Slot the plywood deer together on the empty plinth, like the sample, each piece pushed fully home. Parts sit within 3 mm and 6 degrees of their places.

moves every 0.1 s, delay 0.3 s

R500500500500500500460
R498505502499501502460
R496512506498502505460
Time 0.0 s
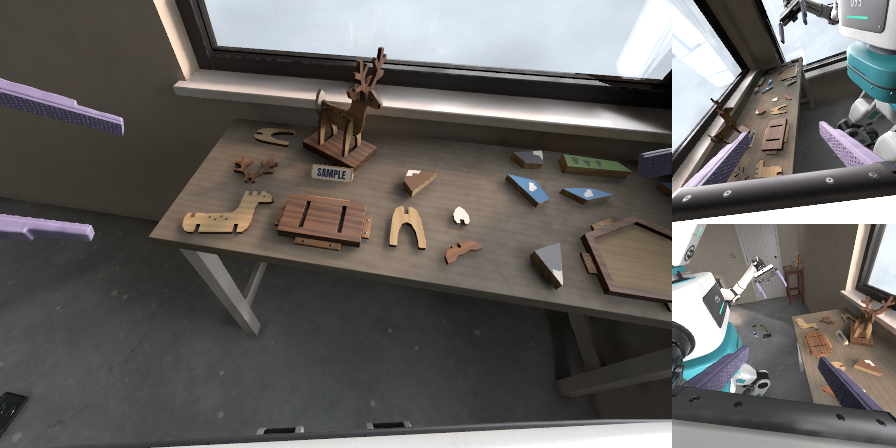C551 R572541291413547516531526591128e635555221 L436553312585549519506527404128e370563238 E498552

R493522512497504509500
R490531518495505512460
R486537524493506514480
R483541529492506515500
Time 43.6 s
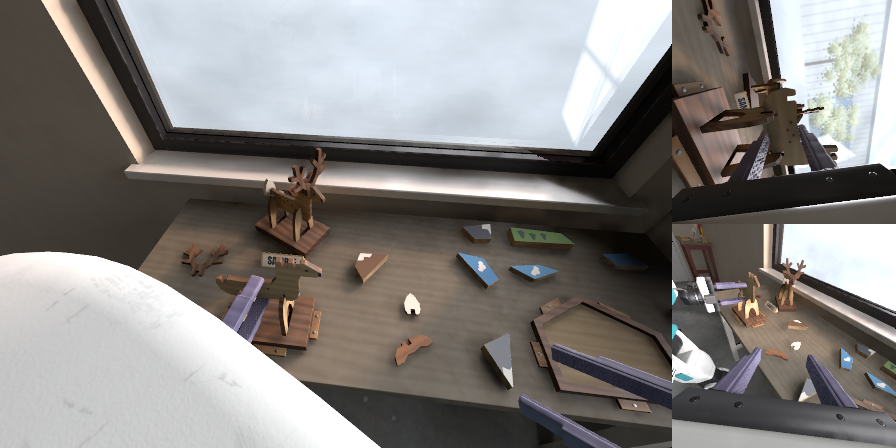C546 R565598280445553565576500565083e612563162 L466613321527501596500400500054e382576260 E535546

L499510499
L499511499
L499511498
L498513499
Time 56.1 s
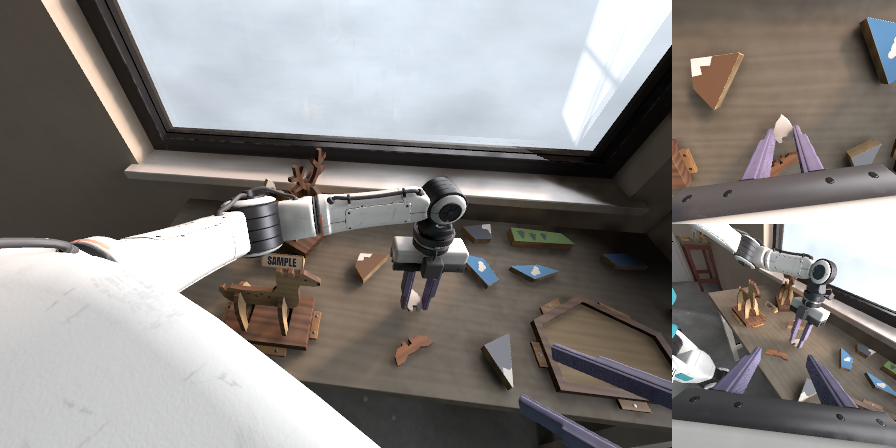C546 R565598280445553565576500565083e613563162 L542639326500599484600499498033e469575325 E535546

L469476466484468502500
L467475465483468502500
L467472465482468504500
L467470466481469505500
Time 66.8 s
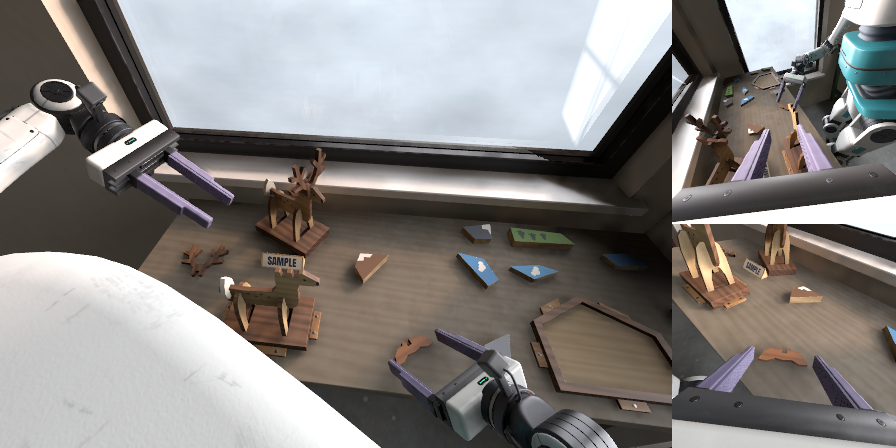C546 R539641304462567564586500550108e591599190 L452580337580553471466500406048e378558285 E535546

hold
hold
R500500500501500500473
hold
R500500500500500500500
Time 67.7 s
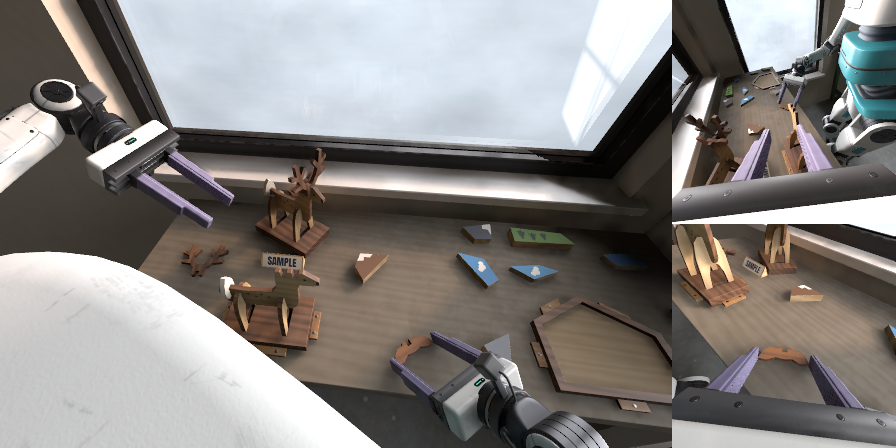C546 R539644304463567565586500550093e590600190 L452580337580553471466500406048e378558285 E535546

R500479500499500501500 L497510482499509502460
R498471500495500508500 L503519474501513502460
R495467501490500515500 L509528470502516502500
R489464501484501522500 L515535472503518503468
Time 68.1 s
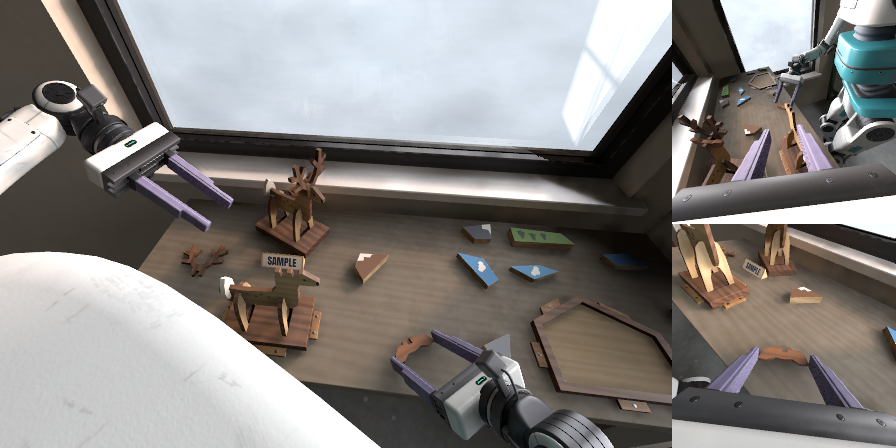C546 R539640304462567564586500550093e591599190 L451582335578554468462499407048e378558285 E535546

R483461502478503527500 L519537477503519504500e503486520
R480460504474504528500 L517533485504516504500e504481524
R478460505471505526500 L513527493504511504500
R477461506469507522500 L507518498503507504500
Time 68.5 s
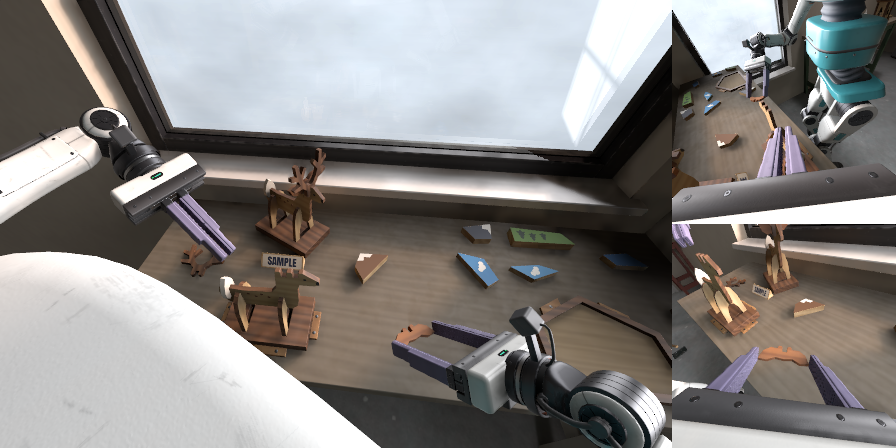C546 R536626304446566552583532545093e595596197 L456595323565558451440500420006e378558287 E535546

R476463508469509519500 L503511500502504502500
R474464509468511516500 L501511500501501501500
R473465509468512513500 L500513500
R471467510468513510500 L500512500
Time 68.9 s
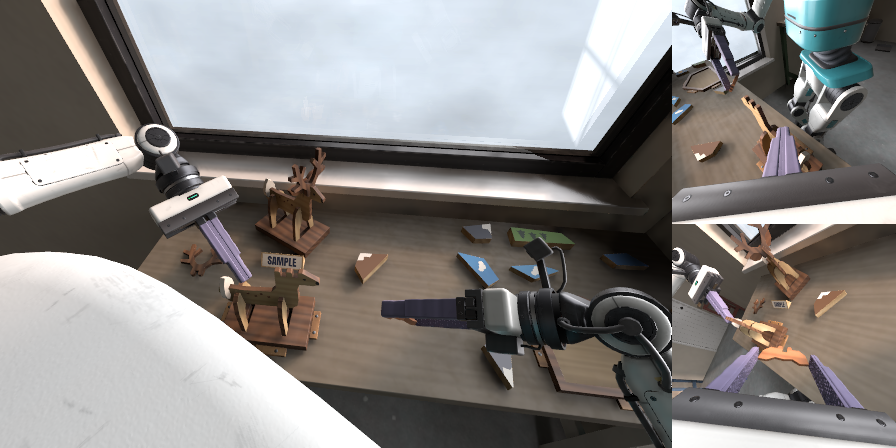C546 R526608307426560530566574513093e594593216 L461605319553564444428499431000e380550297 E535546

R470469511468515507500 L500510501
R469471512469516504500 L500507500501500500500
R467474512470517502500 L499506500501500501500
R465479512471519500500
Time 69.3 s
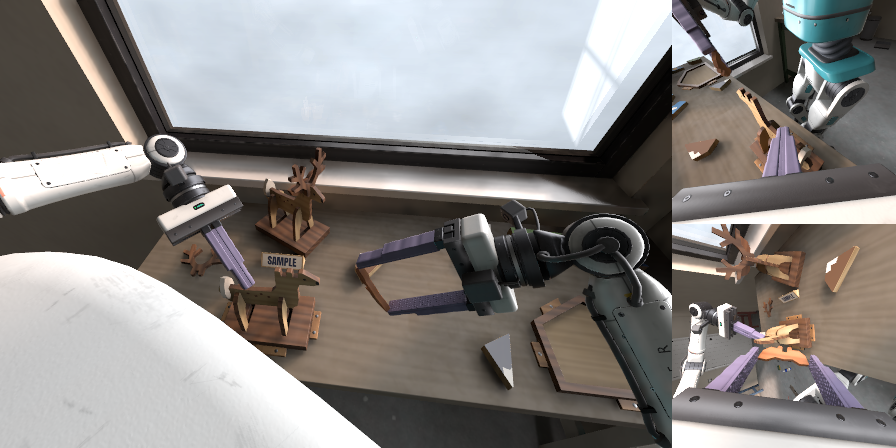C546 R514593311419557515549579463093e589587233 L461610319553564444428499431000e381548299 E535546

R465484512472521498500e476481528 L499504500
R464489509472522497500
R464493506473522496500
R468500504476522495500
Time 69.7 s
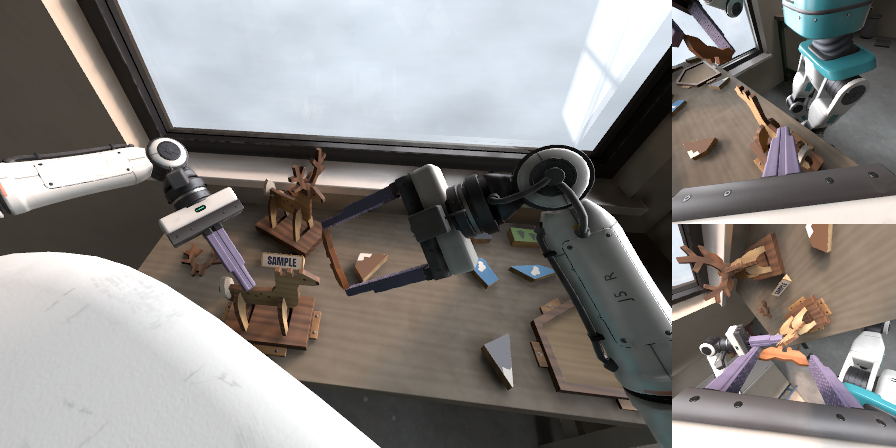C546 R499582316422562509532552421093e581577249 L461611319552565445428500431000e381548300 E535546

R473506502479521494500
R481512500484517495500
R489516500488512496500
R496515500493507498500
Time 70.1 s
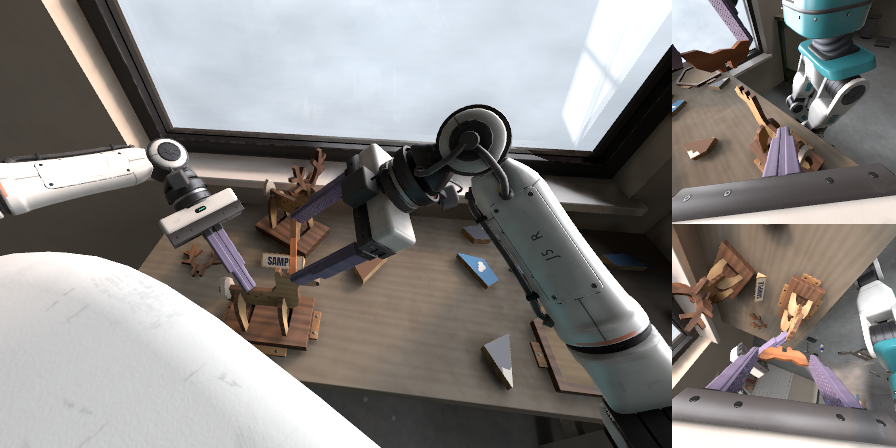C546 R484581318430571508504516401093e570570258 L461612319553565445428500431000e381548299 E535546

R499511500
R500506501
hold
R500500500
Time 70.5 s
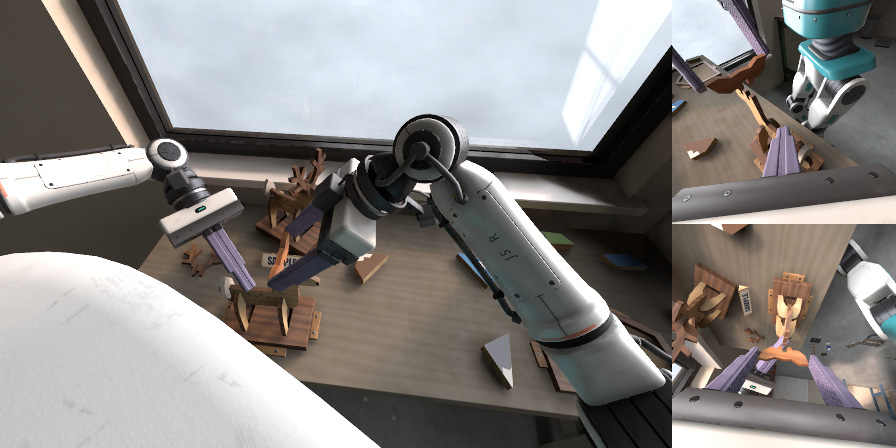C546 R480587318435575508489501401093e565569260 L461612319553565445428500431000e381548299 E535546

hold
hold
hold
R500503501
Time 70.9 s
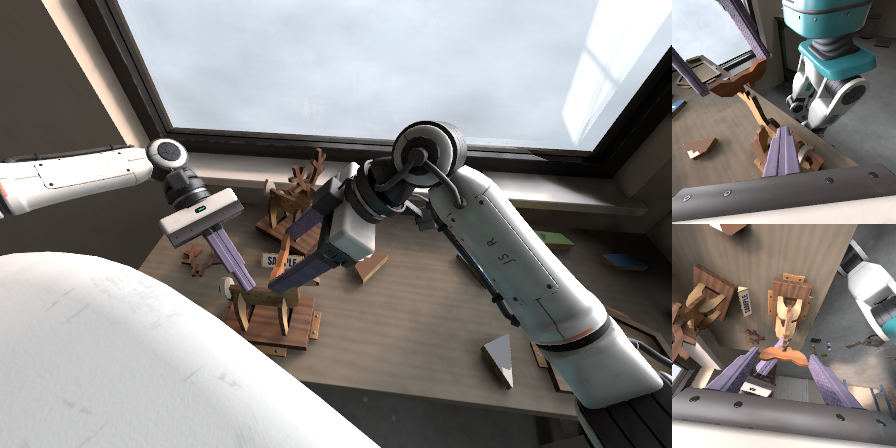C546 R480588318435575508489501401093e565570260 L461612319553565445428500431000e381548299 E535546

R500506501499499500500
R500507501
R500506500
R501506500500500499500
R501506500
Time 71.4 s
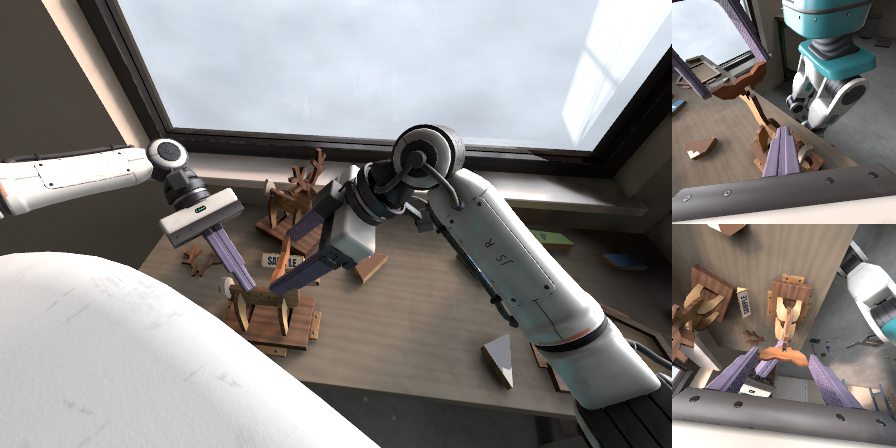C546 R480590318435575507490500401093e565570260 L461612319553565445428500431000e381548299 E535546

R501506500
R500507500
R500509500
R500511500
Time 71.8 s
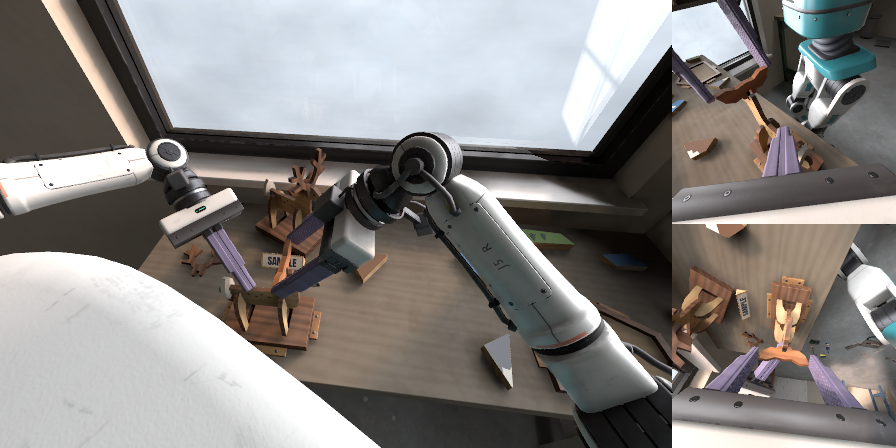C546 R480591318435576507490501401093e565571259 L461612319553565445428500431000e381548299 E535546

R501512500499500498500
R501511500
R501509500
hold
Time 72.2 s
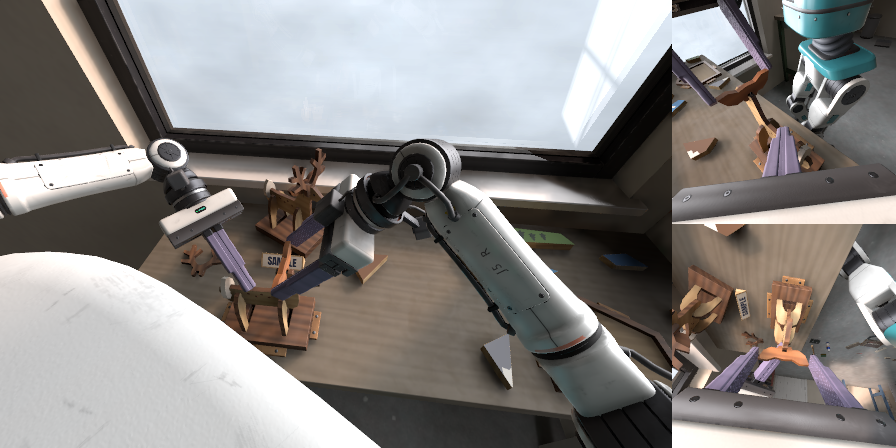C546 R479593319434575507490501401093e565572259 L461612319553565445428500431000e381548300 E535546

hold
R502509501499501502500
R502511501499501505500
R502513501499500503500
R501511501
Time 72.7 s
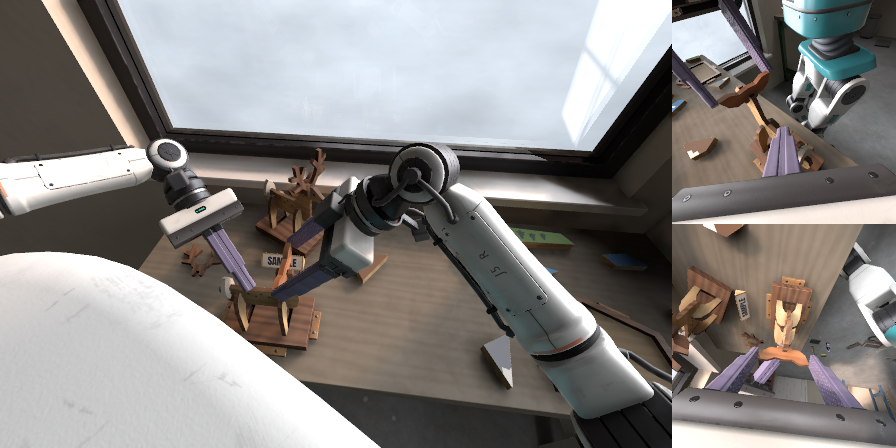C546 R479594319434575507490501401093e565572259 L461612319553565445428500431000e381548300 E535546

R501510501
R501510501
hold
hold
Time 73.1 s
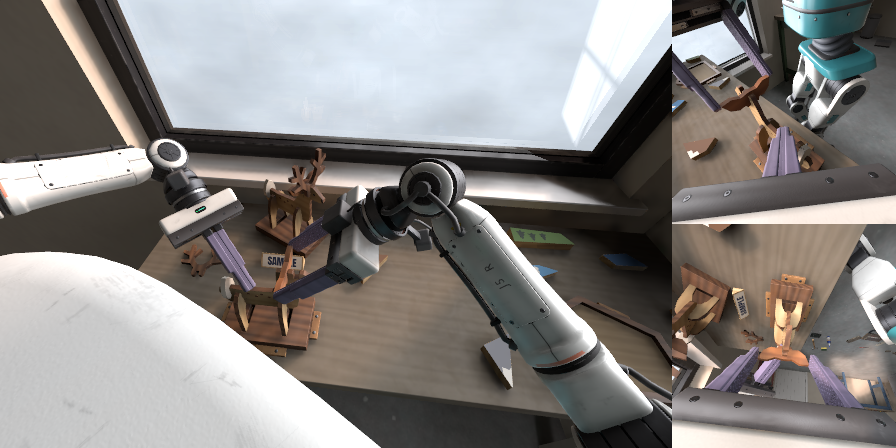C546 R480596319430571507490500401093e566576256 L461612319553565445428500431000e381548300 E535546

R501505501500500499500
R500503501500500500500
hold
hold
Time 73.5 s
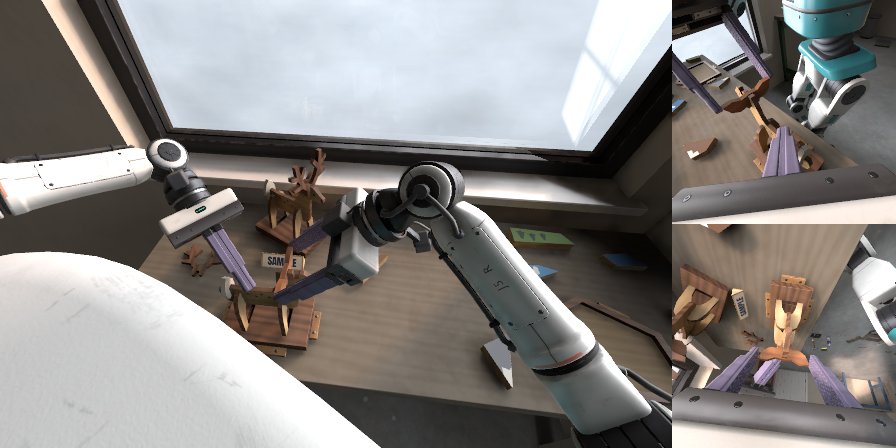C546 R480597319430571507490500401093e566576256 L461612319553565445428500431000e381548300 E535546

R500502501500500500515
R500500501 L499503500
L500499500
L500493501500500500500
R499500500 L496481506500500499500
L489472511
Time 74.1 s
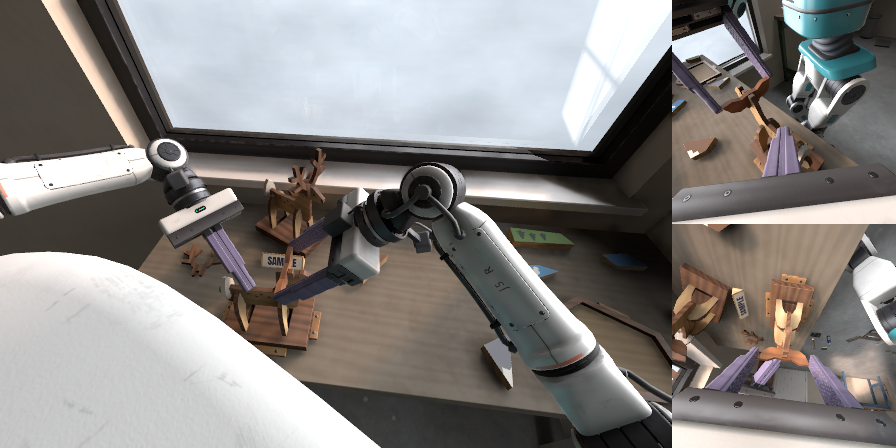C546 R480597319429570507490500401093e566577256 L461612319552565445428499431000e381548299 E535546

L484470517
L482473519
L485480516
L490488510
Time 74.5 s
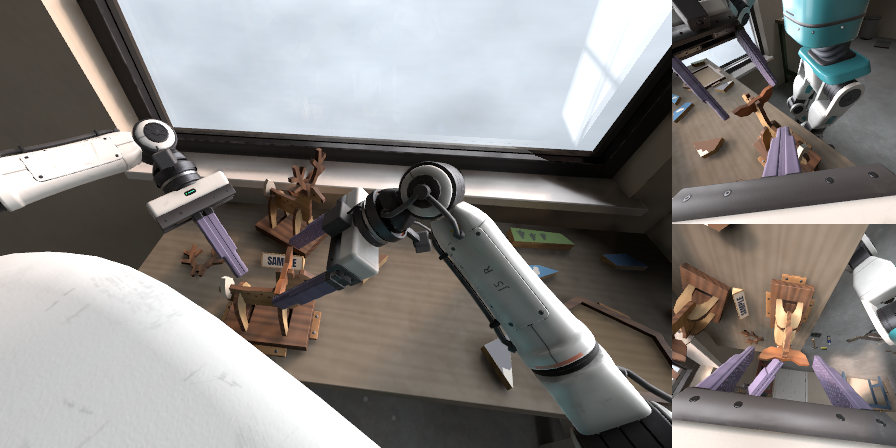C546 R480597319429570507490500401108e566577256 L459604322553564445428500431000e381550298 E535546

L495494505
hold
hold
hold
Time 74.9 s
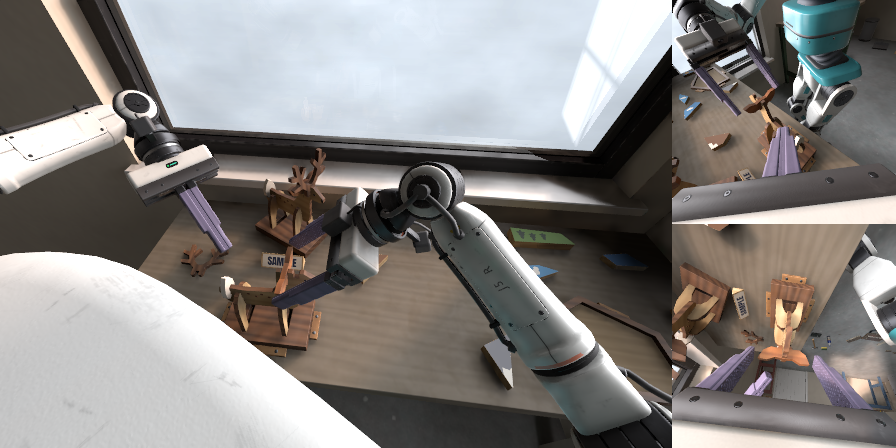C546 R480597319429570507490500401108e566577256 L452595329553564445428500431000e381548299 E535546

R507494499e502501499 L495507503504502501540
R515487498500501501500 L488514507510505501540
R526486493501503504500 L482522511515508501540
R534489487502505506500 L477529516520511502540
R541500479502508508500 L472535521523514503540e497506492
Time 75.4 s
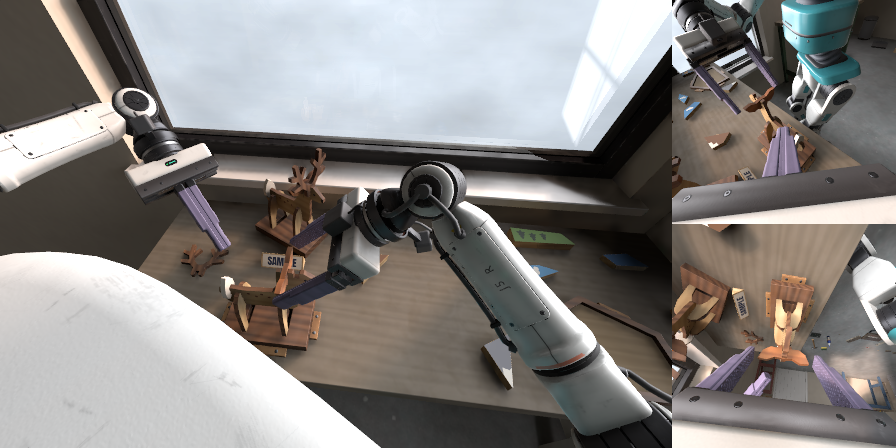C546 R481596318429570507490500401108e567577255 L451596330552566446427501432000e382548299 E535546

R545510472502510510500 L467539525524517504540e497504492
R546516468502511510500 L462540528522519506540e499500498
R544518466502511508500 L460537530520520509540e500494503
R544520466502512507500 L462533531516520512540e504488513
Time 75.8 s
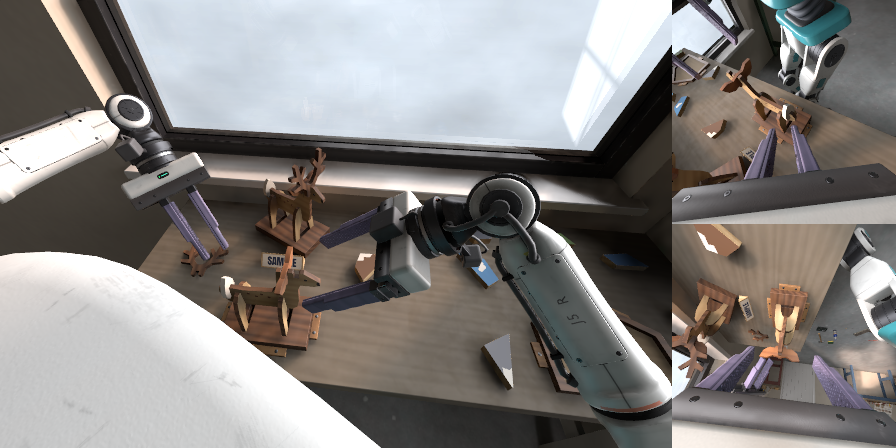C546 R495592313425564515481502402108e579583245 L441608336542581459417517447038e380551296 E535546

R544521466502513506500 L466528530512519514527e507482519
R543521465501514505500 L473521527509515513500
R543520464500515503500 L480517522507511511500
R543521463500515501500e503488421 L488511516506507508500
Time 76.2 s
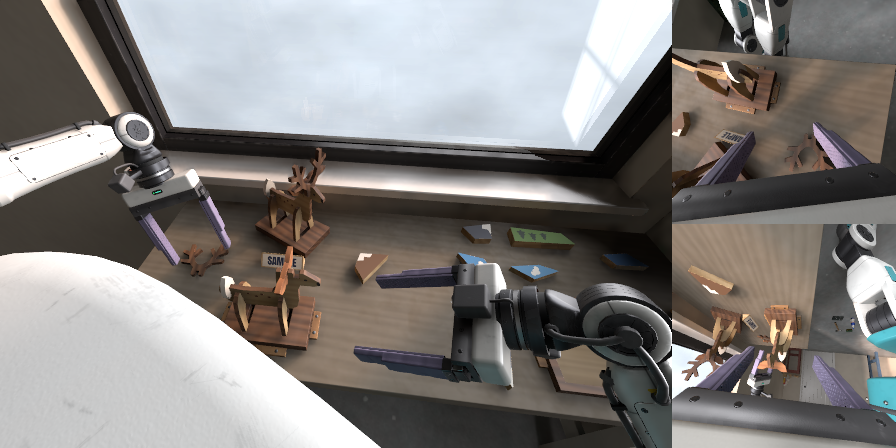C546 R515599299421553532464502407108e591596213 L424624349522594474404517480117e381549298 E535546

R542521464499515501500 L494506509504503505500
R540520466499515500500 L497503503
R536518469498514498500
R529515475498511498500 L500500500500500500500
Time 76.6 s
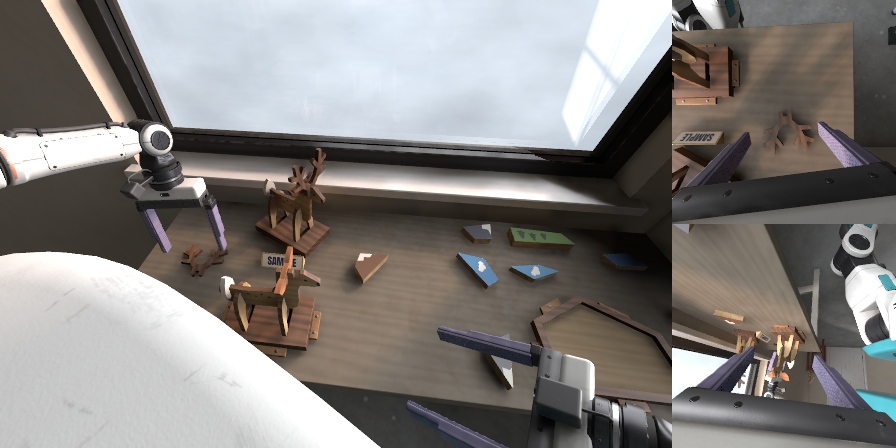C546 R532607285427549548445501416108e595594177 L415631358503598482400503498124e384541305 E535546

R523512481498508499500
R515508487498505499500
R508504493499503499500
R504502497
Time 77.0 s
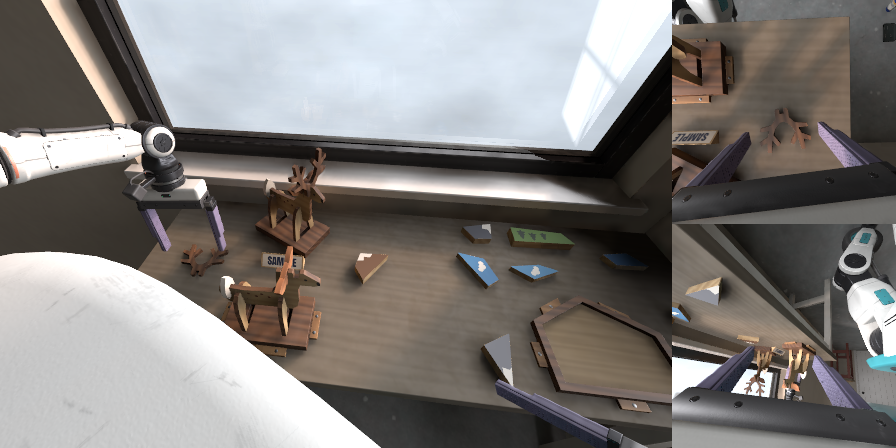C546 R551616269441551563427500431108e594581152 L414632360500599484400500500124e385541306 E535546

R501501499500501500500
hold
hold
hold
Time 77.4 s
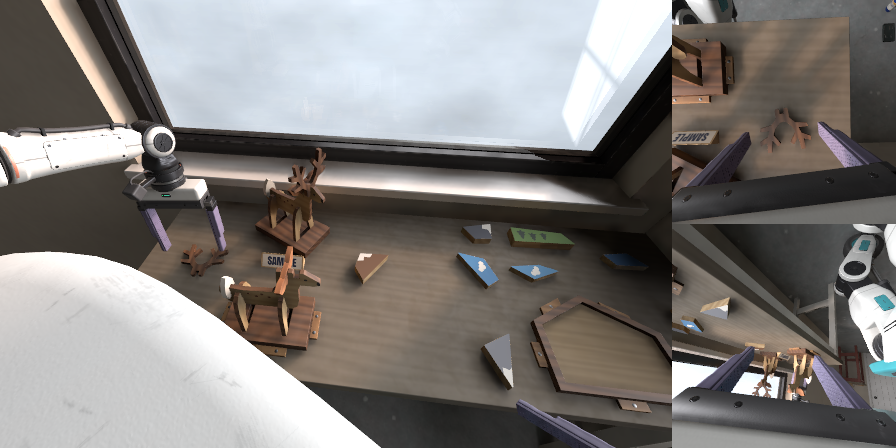C546 R555618265445553565424500435108e594576147 L414632360500599484400500500124e385541306 E535546

L501508500
L501515500
L500520500500501500500
L500523499
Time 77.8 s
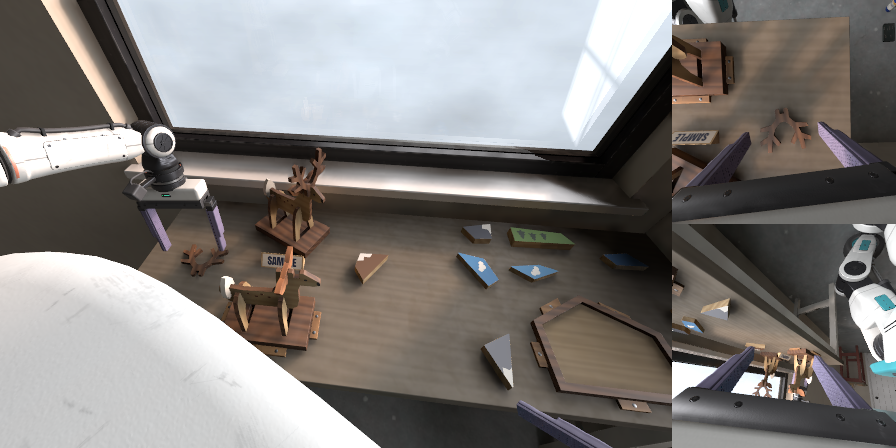C546 R555618265445553565423500436108e594576146 L414632360500599484400500500124e385541306 E535546

L500520499501500500500e511488513
L500515500e510490509
L500509500e507494507
L500505500
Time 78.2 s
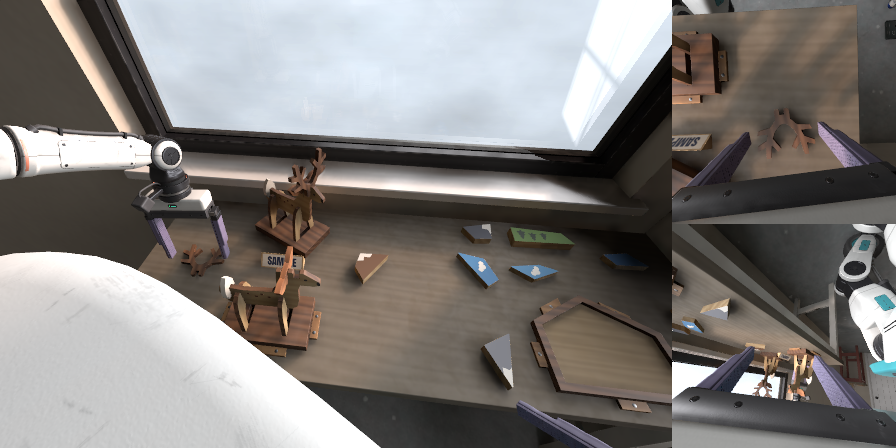C546 R555618265445553565423500436108e594576146 L415641359500599484400500501124e388536311 E535546

hold
hold
L500500500500500500473
hold
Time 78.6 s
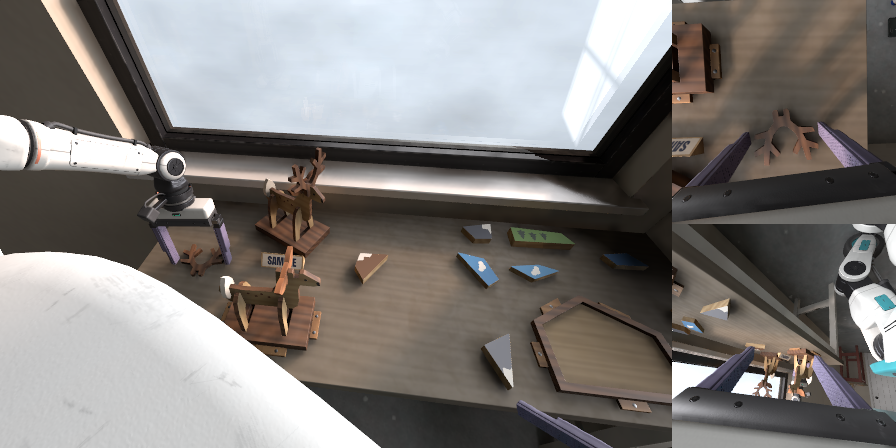C546 R555618265445553565423500436108e594576146 L414645359500599485400500500124e391533315 E535546

hold
hold
hold
hold
hold
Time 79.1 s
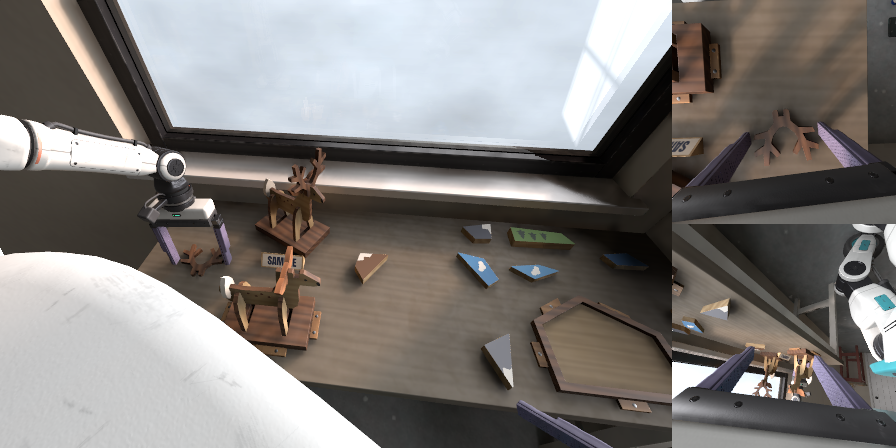C546 R555618265445553565423500436108e594576146 L414645359500599485400500500123e391533315 E535546

hold
R495498506500498501460 L500491500
R488495512501495501460 L501481500500501499500
R480492520502491502460 L509472500500505495500e479530472
R473490526503489502500 L517466498501511490500e482536471
R467488533503487502460 L528464495504517484500e486539469
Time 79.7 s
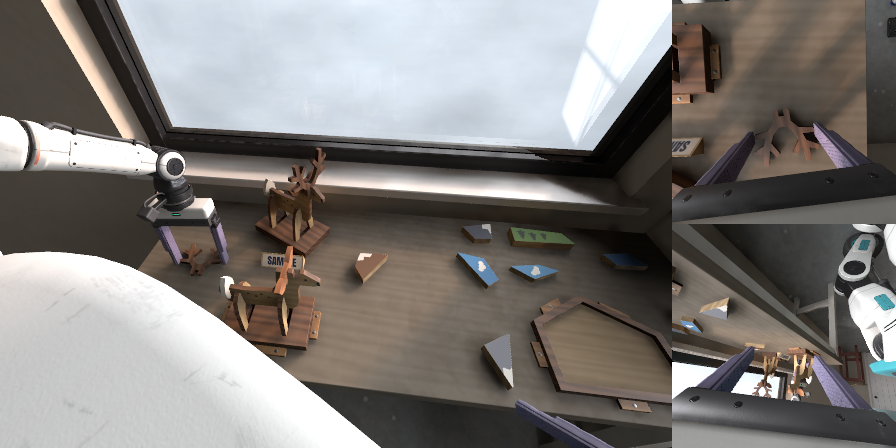C546 R555618265445553565424500435108e594577148 L414645359500599485400500500109e390534313 E535546

R462486536502485502460 L536464492507520480500e490536470
R460485538501484501500 L540464490511521478500e493532470
R461486538500484499500 L541463487513521477500
R461486537500484498500 L540463483514520477500
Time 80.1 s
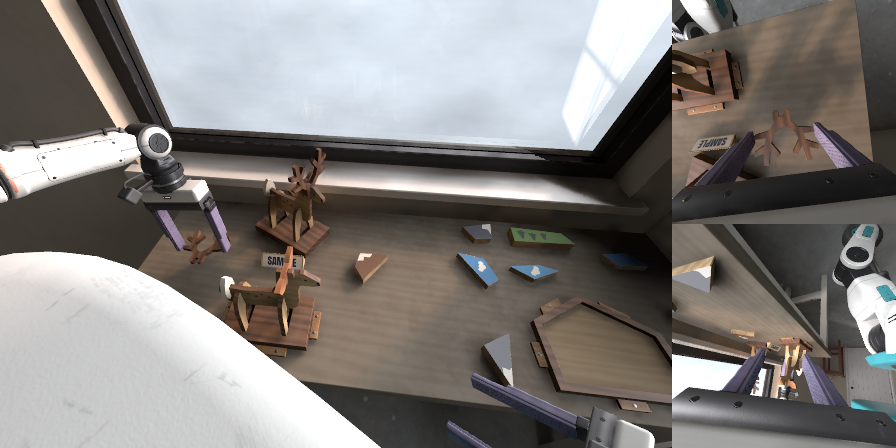C546 R543614277433548556436500423068e595590165 L422630359512598488402514516109e382549300 E535546

R460485537499485497500 L540463481515519477500
R460485536498486496500 L539462479516519477500
R460486535499486494500 L537461478516518477500
R462487532499488494500e477482565 L536460476517517477500e509525478
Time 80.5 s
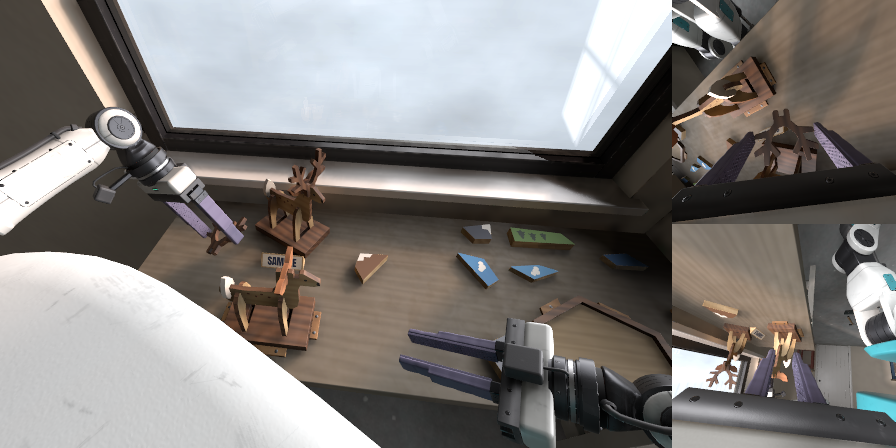C546 R525608294421548538457501410032e593598198 L439614353542591498421537549109e380563287 E535546

R464488528498490494500 L535460475518517478500
R470490521499492494500 L534460473518516478500
R477493516500494495500 L534461472518515477500
R485496510500496497500 L534466469519515477500
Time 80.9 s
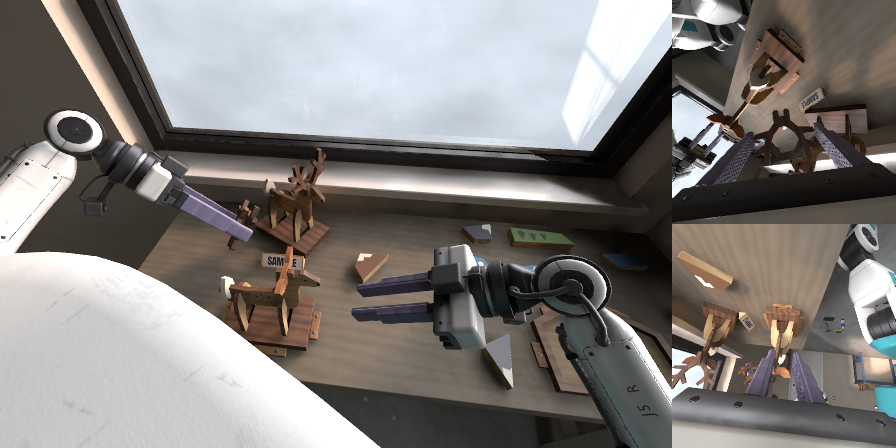C546 R509602308418554520476501403032e585592230 L454599345567574503449543575109e383576276 E535546

R490498505500498498500 L534473467519516478500
R489504503 L533486468518515479500
R486510502 L529499472516513482500
R486511501 L519511481512509487500
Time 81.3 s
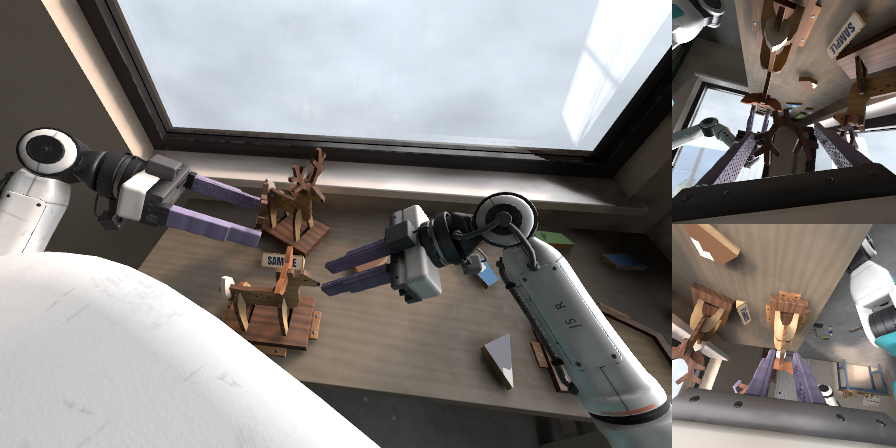C546 R496598316421561509489500401032e577583246 L471580331590543502486526595109e392589267 E535546

R489509501 L511518489508505492500
R492506501 L505517496
R495504501 L501512499
R497502501 L499507500
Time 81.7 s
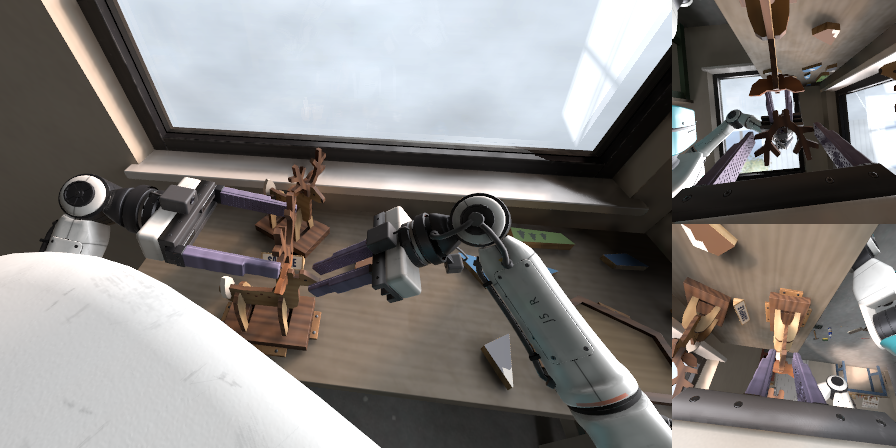C546 R490601317422562508489500401032e573584247 L483578319598518491509503600109e405600259 E535546

hold
hold
hold
hold
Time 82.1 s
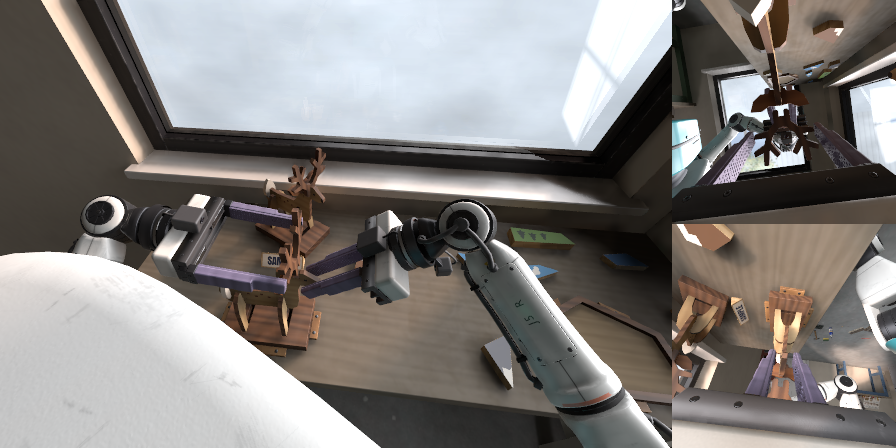C546 R488603318422562509489500401032e572584247 L484583318598515490510500599109e408601256 E535546

R501500500500500500468 L500502500500501500500
L500505501
R500499500 L500505501
L499505501
R499498500500500501500 L499506500
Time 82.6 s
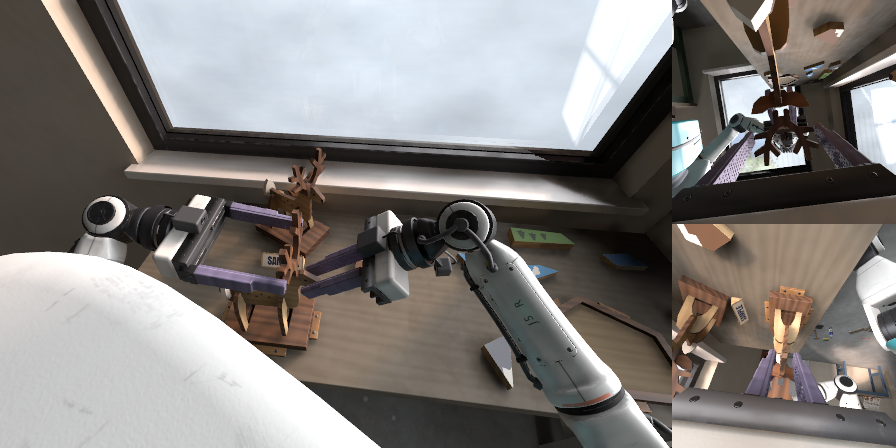C546 R488603318422562509489500401032e572584247 L484584318598516489511500599109e408601256 E535546

R499497500 L500506500500500501500
L500506500
L500508501
L500509501
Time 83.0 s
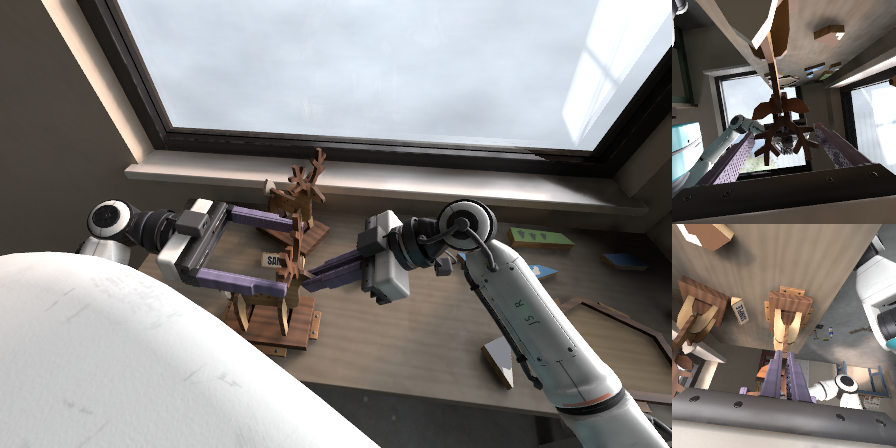C546 R488603318422562509489500401008e572584247 L484586318598515489511500599109e408602256 E535546

L500509501
L499509500500499502500
L499509500
hold
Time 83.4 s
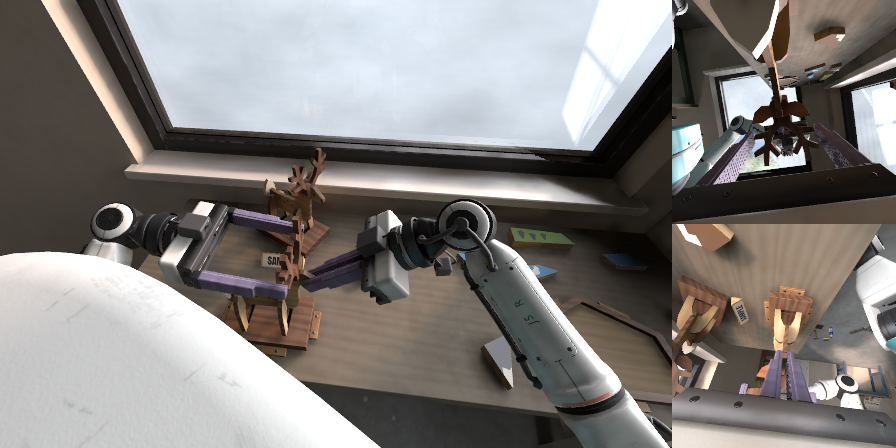C546 R488603318422562509489500401008e572584247 L484588318598515489512500599109e409602255 E535546

hold
L501508501
hold
L501507500499500503515
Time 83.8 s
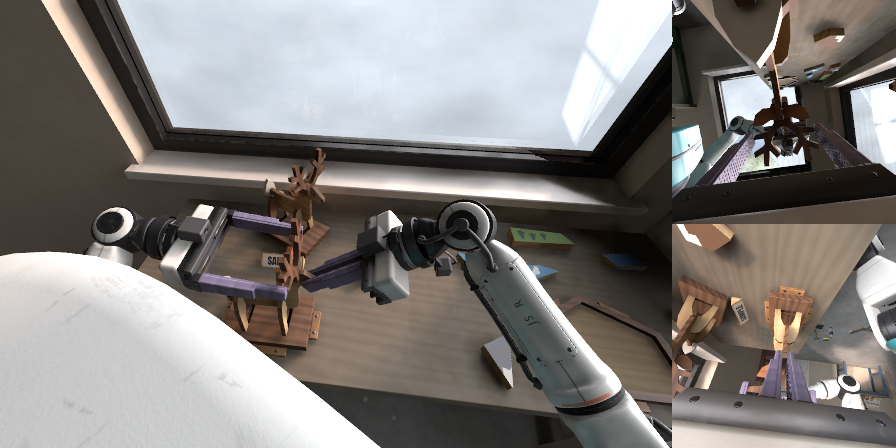C546 R488603318422562509489500401008e572584247 L484589318598514489511500599109e409602254 E535546

L501504500500500502500
L501501500500500500500
L501500500
hold
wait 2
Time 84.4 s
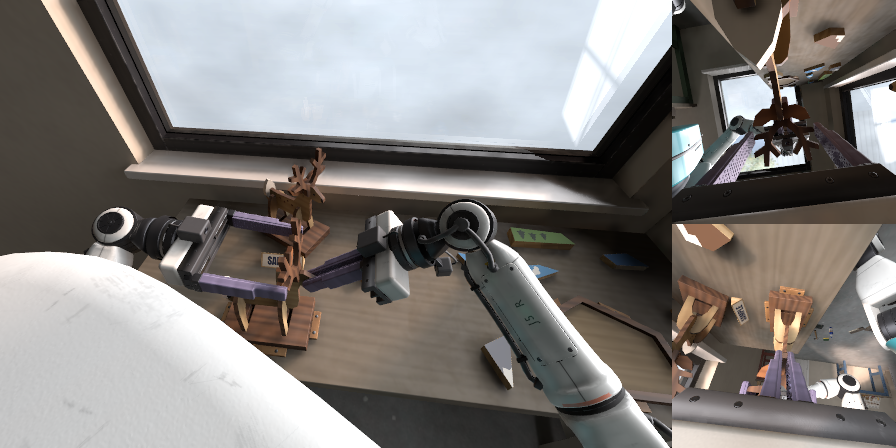C546 R488603318422562509489500401008e572584247 L484589318599513489511500599109e410602254 E535546

hold
hold
L494499500
L489498501
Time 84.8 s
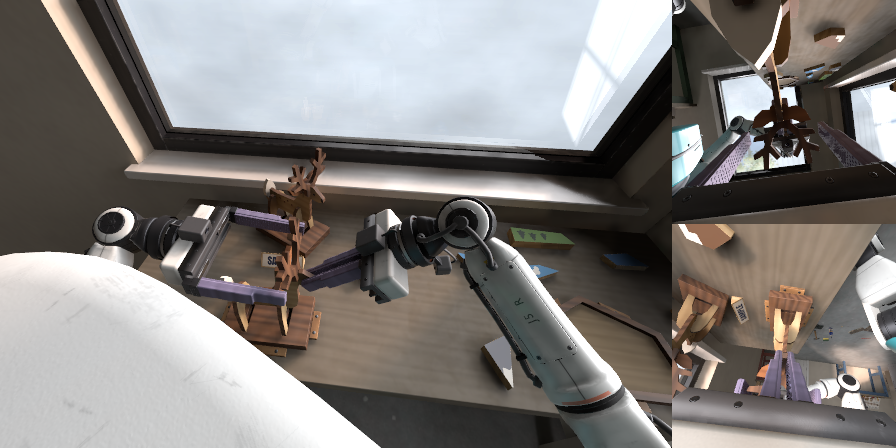C546 R488603318422562509489500401008e572584248 L484589318598514489511500599124e409602254 E535546

L487498501
L488498501
L492499501
hold
